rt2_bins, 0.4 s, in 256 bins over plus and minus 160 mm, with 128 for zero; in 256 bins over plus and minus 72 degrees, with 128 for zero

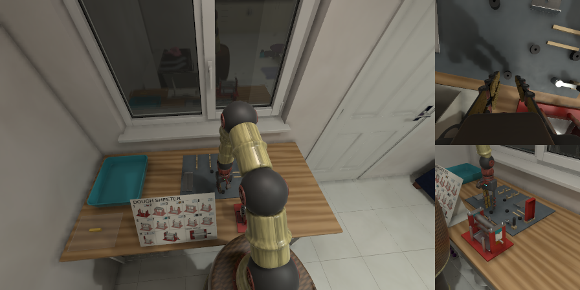R 520 -131 72, 1 0 -100, -15 -99 -1, 38. Base. Camera 50 153 1089, 60 -31 -74, -46 -89 0

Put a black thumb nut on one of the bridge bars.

0 128 128 106 128 128 129 181 128 128 128
